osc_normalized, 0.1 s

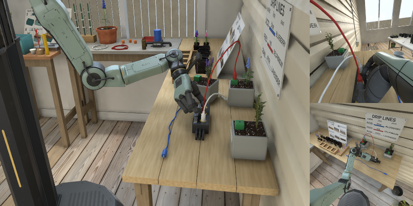R 645 -171 865, 54 -40 -74, -52 -85 7, 15, tips 22 32 129, 23 81 130, 8 52 89, -14 48 79. Base. Camera 384 -1158 1385, 7 90 -43, 99 -10 -5

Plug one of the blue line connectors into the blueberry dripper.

[-0.047, -0.003, 0.050, -0.054, 0.082, 0.099, 0.74, 0.000, 0.000, 0.000, 0.000, 0.000, 0.000, 0.000, 0.000, 0.000, 0.000, 0.000, 0.000, 0.000, 0.000, 0.000]
